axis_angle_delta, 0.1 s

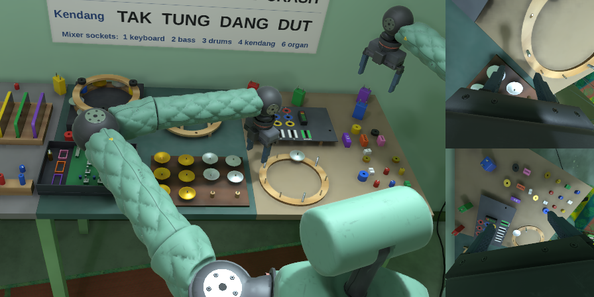R 922 -173 281, 0 0 -100, -68 -73 0, 110. L 720 175 76, 0 0 -100, -72 -69 0, 60. Base. Camera -487 271 1166, 74 1 -67, 10 -99 10

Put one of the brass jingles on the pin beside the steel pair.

right position: 0.0 0.0 0.0; rotation: -1.00 0.03 -0.02 0.1
left position: -3.0 4.9 -0.1; rotation: 0.19 0.62 -0.76 0.4
base: 0.0 0.0 0.0
